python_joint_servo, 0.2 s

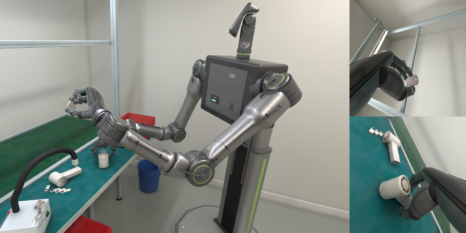R joints 12 10 100 -18 -71 11, 640 -388 42, 8 -33 -94, 97 -19 15, 58, tips 18 17 148, 28 93 149, 8 93 149, -12 48 78, -25 46 71. L joints 48 2 79 90 -54 -113, 793 -68 467, 74 -66 -14, 48 66 -57, 26, tips 18 -31 148, 28 -74 150, 7 -75 149, -12 -51 69, -26 -49 62. Torso joints 789. Camera 829 779 731, -45 -82 -35, -88 46 7
right.servo_j([0.201, 0.166, 1.748, -0.306, -1.233, 0.198])
right.gripper.move(0.058)
right.move_thumb(0.018, 0.017, 0.148)
right.move_index(0.028, 0.093, 0.149)
right.move_middle(0.008, 0.093, 0.149)
right.move_ring(-0.012, 0.048, 0.078)
right.move_little(-0.025, 0.046, 0.071)
left.servo_j([0.836, 0.035, 1.386, 1.577, -0.951, -1.979])
left.gripper.move(0.026)
left.move_thumb(0.018, -0.031, 0.148)
left.move_index(0.028, -0.074, 0.150)
left.move_middle(0.007, -0.075, 0.149)
left.move_ring(-0.012, -0.051, 0.069)
left.move_little(-0.026, -0.049, 0.062)
torso.move(0.789)

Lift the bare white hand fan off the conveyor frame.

right.servo_j([0.197, 0.169, 1.731, -0.306, -1.211, 0.205])
right.gripper.move(0.043)
right.move_thumb(0.019, 0.034, 0.146)
right.move_index(0.027, 0.085, 0.148)
right.move_middle(0.008, 0.086, 0.147)
right.move_ring(-0.012, 0.048, 0.076)
right.move_little(-0.025, 0.046, 0.069)
left.gripper.move(0.011)
left.move_thumb(0.018, -0.039, 0.147)
left.move_index(0.027, -0.070, 0.148)
left.move_middle(0.007, -0.073, 0.149)
